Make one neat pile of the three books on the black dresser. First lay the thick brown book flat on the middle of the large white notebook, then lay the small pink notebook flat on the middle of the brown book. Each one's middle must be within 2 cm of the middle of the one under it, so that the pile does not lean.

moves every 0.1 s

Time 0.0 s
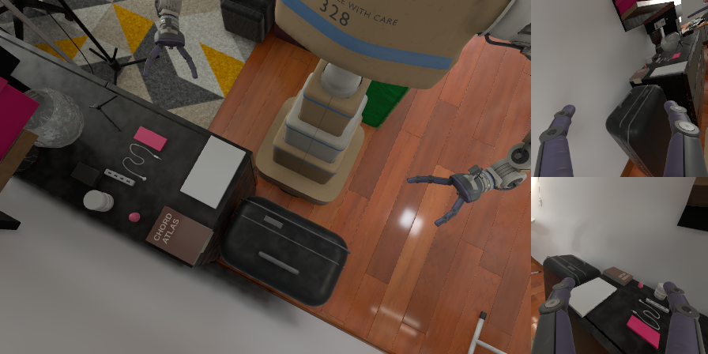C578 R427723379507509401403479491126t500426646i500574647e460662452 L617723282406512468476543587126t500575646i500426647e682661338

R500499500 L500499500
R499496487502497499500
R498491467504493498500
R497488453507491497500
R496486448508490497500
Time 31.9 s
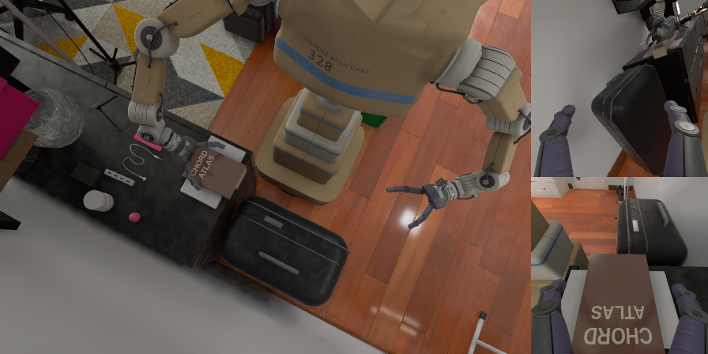C578 R454764314566567466454500411126t500416640i500584641e431681380 L617765281406512468476544587126t500575646i500426647e676710340

R500498501 L500494501e500496499
L500495501e500498500
hold
hold
R491497508501508500500t500502501i500498501
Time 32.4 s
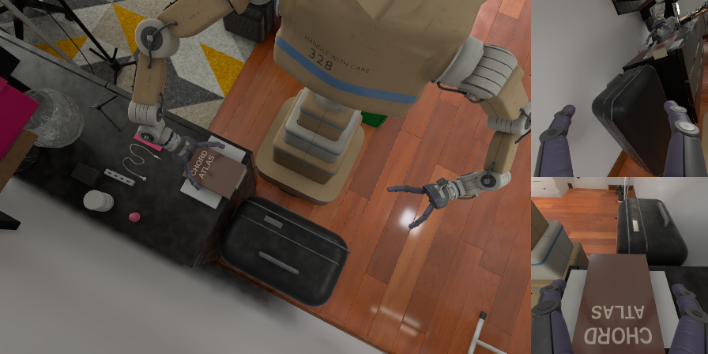C578 R454764314566567465453500412126t500416640i500584641e432680380 L617764281406512468476543587126t500575646i500426647e676708340

R480497516501516500500t500505503i500496503
R475497520500519500500t500504503i500496503
R476497519500519500500t500503502i500496503
R477498518501518501500t500502502i500495503
R477498518501518501500t500501500i500494502
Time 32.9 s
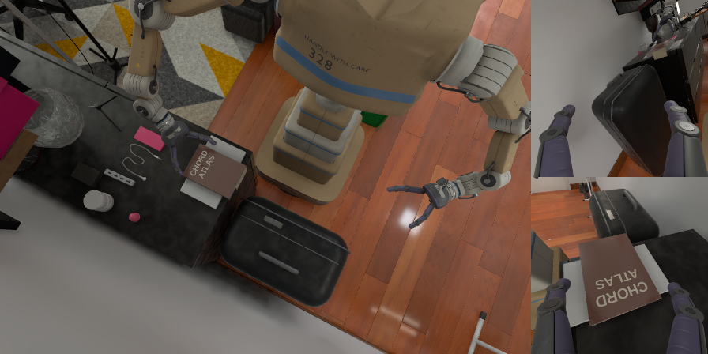C578 R440763323549568446425501434126t500421644i500578645e427680401 L617764282406512468476544587126t500575646i500426647e676708340

R476498518501519500500t500509504i500483506
R477499518500519500500t500502500i500495502
R478500518500518500500i500503499
R478499518500518500500t500497499i500508497
R478500517501518501500t500498500
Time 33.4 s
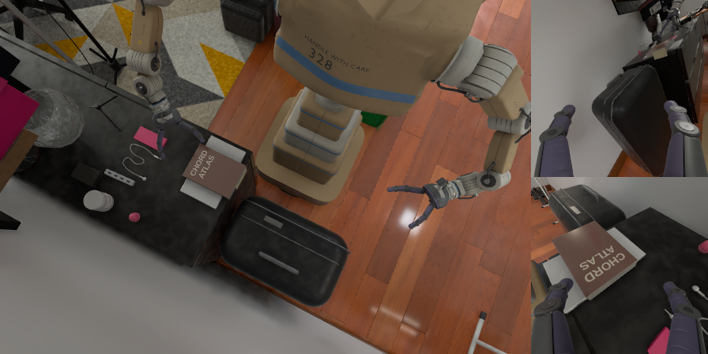C578 R426763333527569433407502464126t500423644i500575646e427677417 L617763282406512468476544587126t500575646i500426647e676709340

R478500518501518501500
R478500517500518500500
R478501517500518500500
R478501517501518501500
R478501517501518501500
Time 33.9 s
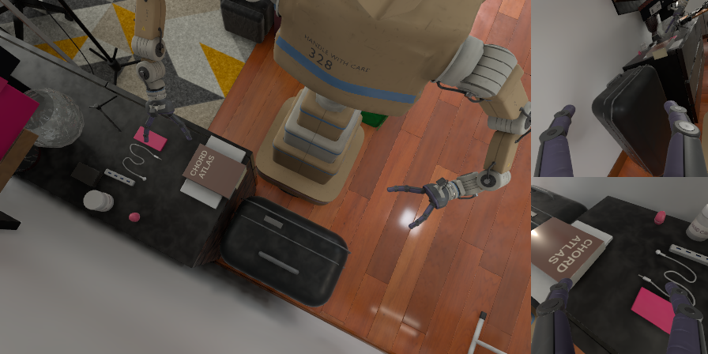C578 R413765341503571429400502498126t500423645i500576645e428674426 L617763282406512468476544587126t500575646i500426647e676709340

R478502517501519500500
R478502517501518501500
R478502516501518501500
R479502515501517501500
R483502512500515500500e504505507
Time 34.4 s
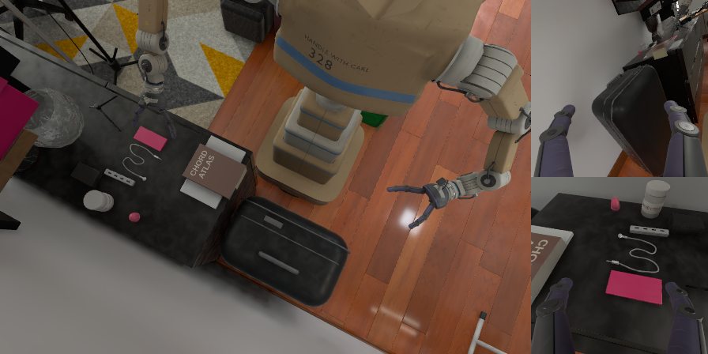C578 R399766350479572433405501531126t500423645i500576645e429672429 L617763282406512468476544587126t500575646i500426647e676709340

R487501509500512500500e506510510
R489502511501510501500e506510510
R492500508501507501500e505508508
R495499504500504501500e503505504
R497499502500502500500e502503502
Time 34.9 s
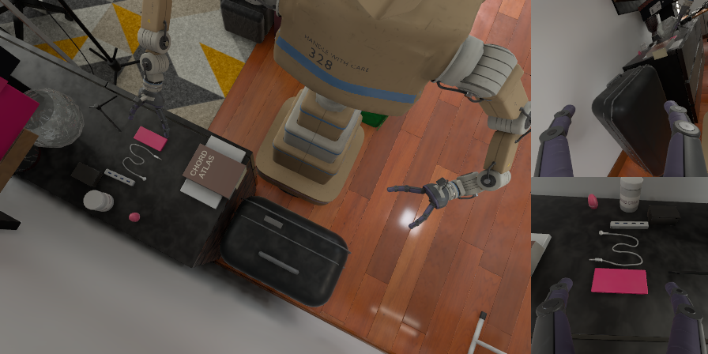C578 R394768353470572438410500544126t500423645i500576645e431676433 L617763282406512468476544587126t500575646i500426647e676709340

R499498501500501500500
hold
hold
R497511494
R493524488499500501500
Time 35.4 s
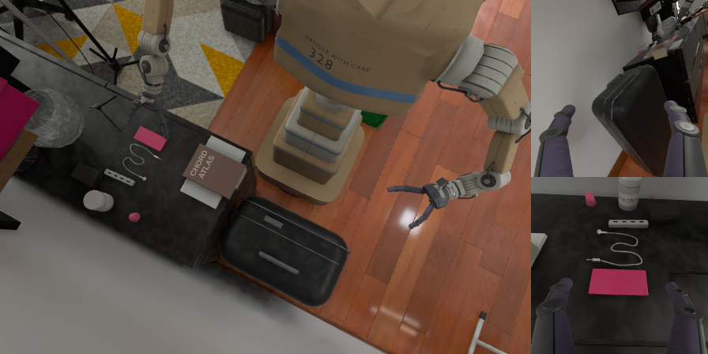C578 R393771352470572438410500544126t500423645i500576645e432680433 L617763282406512468476544587126t500575646i500426647e676708340

R493528487
R495525490
R498518495
R500512498
R500506500
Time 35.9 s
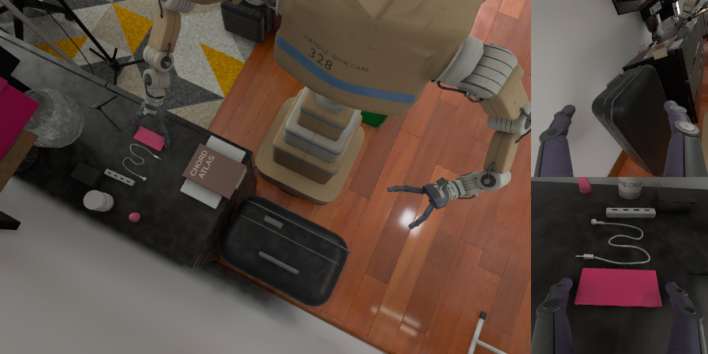C578 R391783348469572437410500544126t500423645i500576645e436694426 L617763282406512468476544587126t500575646i500426647e676708340

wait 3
Rt500508501i500496501
hold
Rt500507501i500497501
Rt500505501i500493501
Rt500505501
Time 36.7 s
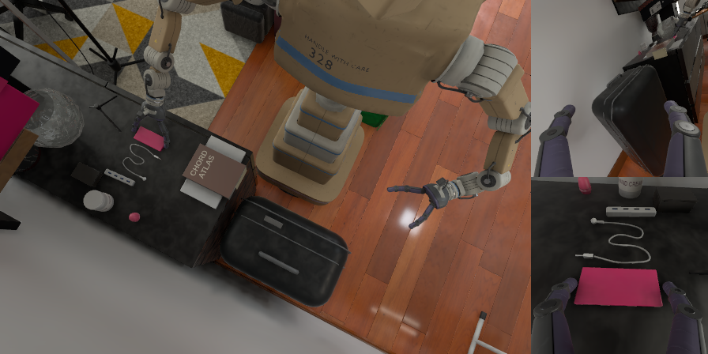C578 R391783348469571437410500544125t500430646i500572646e436695426 L617763282406512468476544587126t500575646i500426647e676708340

Ri500494500
Ri500495500
Rt500503500i500495500
Rt500500501i500498501
Rt500504501i500493502
Rt500508502i500487503
Rt500510502i500484503
hold
Rt500510502i500484502
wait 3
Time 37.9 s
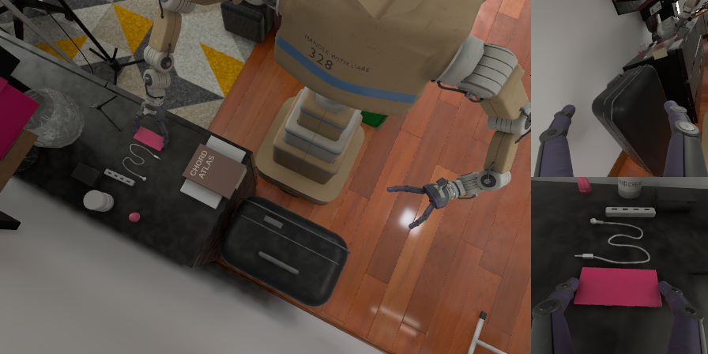C578 R391783348469571437410500544115t500433646i500564647e436694426 L617763282406512468476544587126t500575646i500426647e676708340

R501493500
R501486500
R502478500
R506472498
R516469493
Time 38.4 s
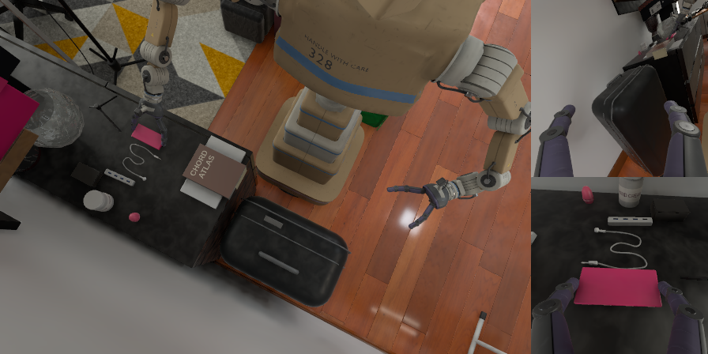C578 R392775347469572438410500544115t500433646i500564647e434688430 L617763282406512468476544587126t500575646i500426647e676708340

R526468486
R535476482
R541486479
R544494477
R546498476e505520491
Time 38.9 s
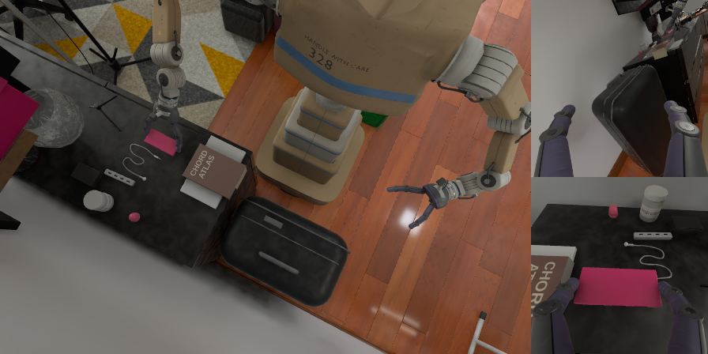C578 R412765337469572438410499545115t500433646i500564647e433685431 L617763282406512468476544587126t500575646i500426647e676708340

R545500477e507523489
R546501477499499499500e510527488
R546501477e514531486
R545501477e516532483
R546501477e518532480
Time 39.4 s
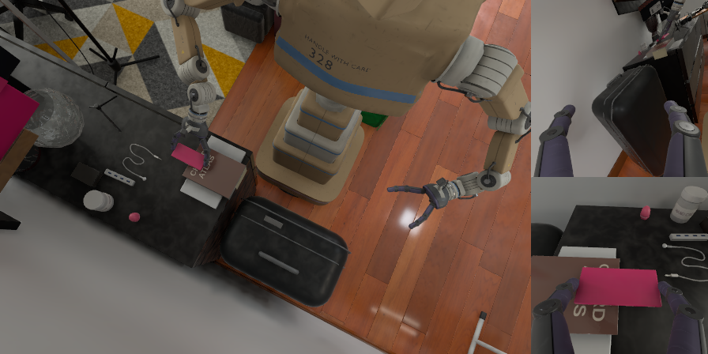C578 R437766325469572437410500544115t500433646i500564647e440701424 L617763282406512468476544587126t500575646i500426647e676708340

R545500477e520531478
R540500480e520526479
R533500483e517521480
R518500492
R506500498
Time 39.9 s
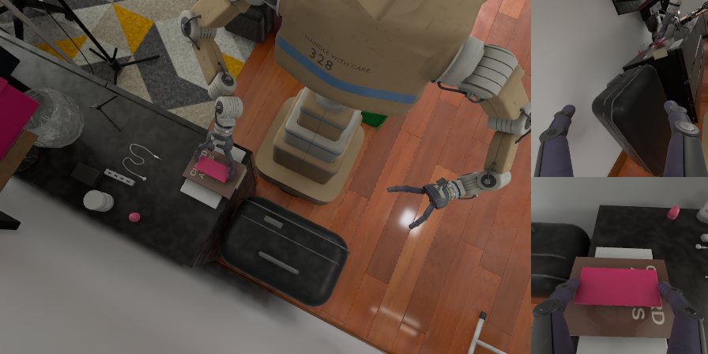C578 R456766315470572437410500544115t500433646i500564647e449713414 L617764281406512468476543587126t500575646i500426647e676709340

hold
hold
hold
hold
R499499502
R498499502
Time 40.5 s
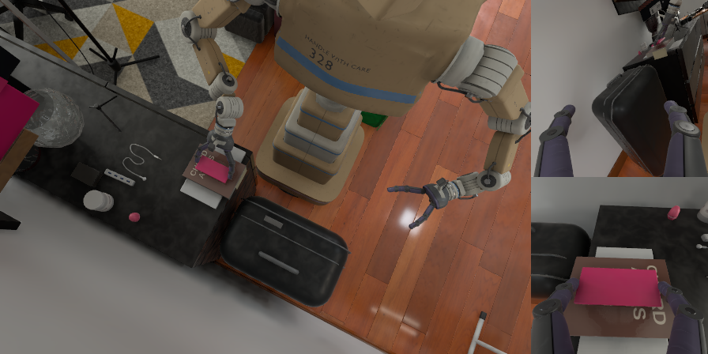C578 R456767315470571437410500544115t500433646i500564647e449713414 L617764281406512468476543587126t500575646i500426647e676709340

hold
hold
hold
R500506501500500501500
R501512501
R501512501
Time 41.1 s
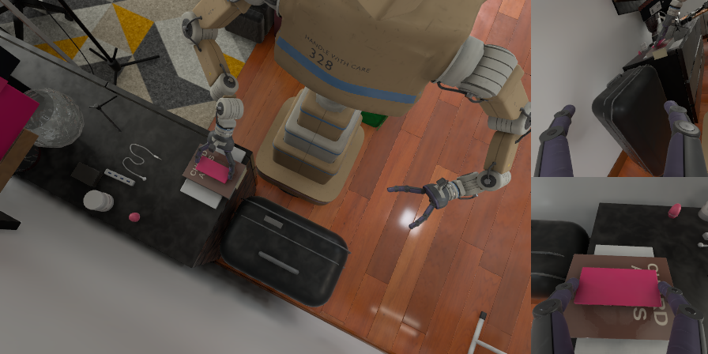C578 R456770315469571437410499544115t500433646i500564647e450714413 L617764281406512468476544587126t500575646i500426647e676709340

R500508501
R500504501
R500500501
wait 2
Rt500505501i500493501
R500498501t500499500i500500501
R500497501t500498500i500502500
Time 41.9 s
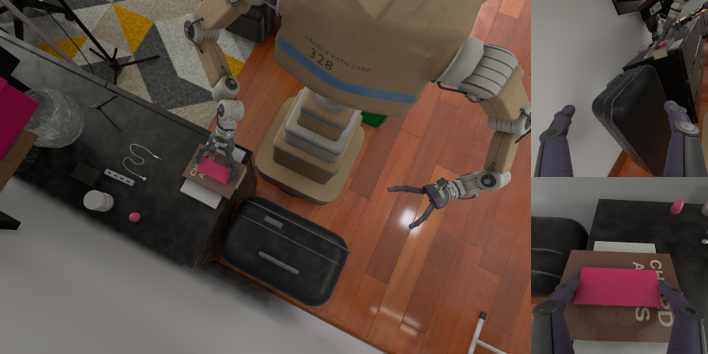C578 R456772315469571437410500544116t500432646i500565646e450715413 L617764281406512468476544587126t500575646i500426647e676709340

R500495501t500496500i500504500
R500488501t500493499i500511498
R500478503t500491498i500511498
R503469507t500494498e491491504
R505463511e490489506
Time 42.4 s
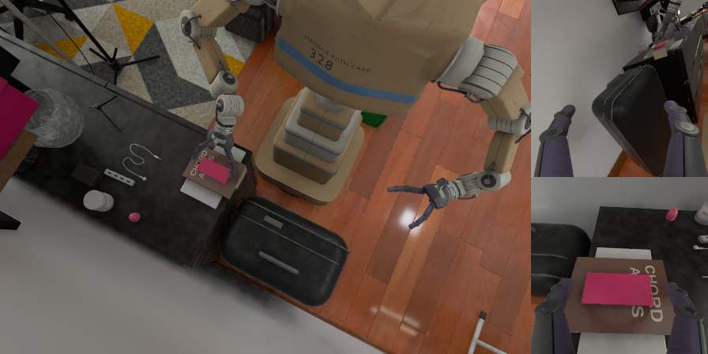C578 R456763316469571437410500544126t500422644i500577645e448712415 L617764281406512468476544587126t500575646i500426647e676709340

R507461515e492490508
R510461518e499496512
R511462519e520513518
R508467517e533523519
R503480511e522515510
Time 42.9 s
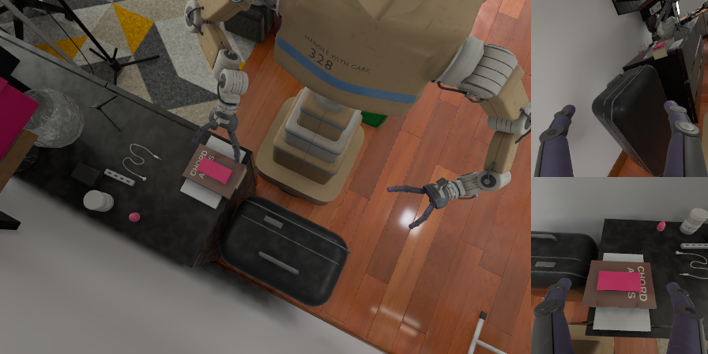C578 R461743325470571437410500543126t500422644i500578645e453715423 L617764282406512468476544587126t500575646i500426647e676709340

R499493504500501501500e507504502
Re500500499
Re500500499
R500499501e501500500
Re501500500
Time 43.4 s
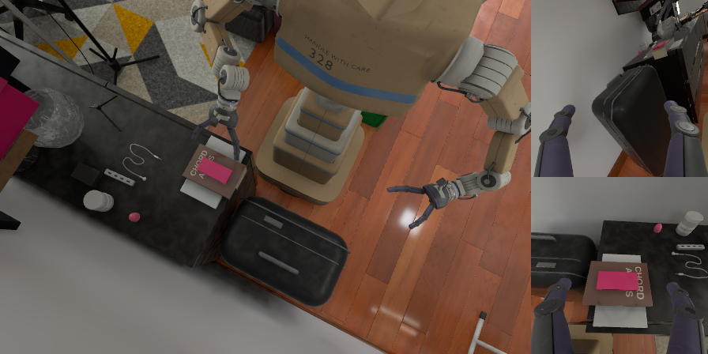C578 R461742326468571437410499544126t500422644i500578645e455716424 L617764281406512468476543587126t500575646i500426647e676709340

hold
hold
hold
hold
hold
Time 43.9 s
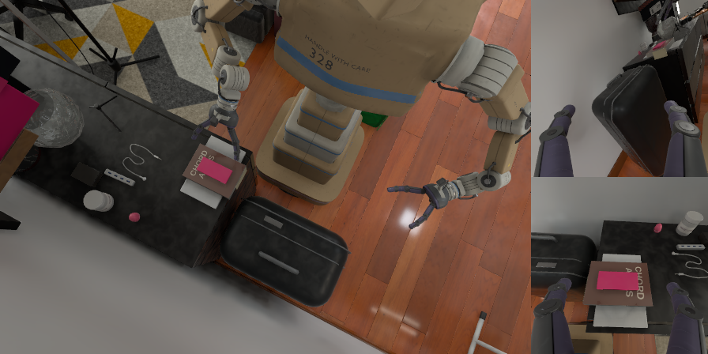C578 R461742326468571437410499544126t500422644i500578645e455716424 L617764281406512468476544587126t500575646i500426647e676709340

hold
hold
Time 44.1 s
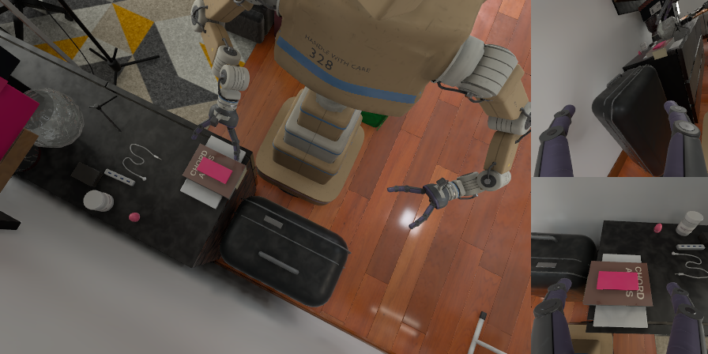C578 R461742326468571437410499544126t500422644i500578645e455716424 L617764281406512468476544587126t500575646i500426647e676709340

hold
hold
hold
hold
hold
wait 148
done
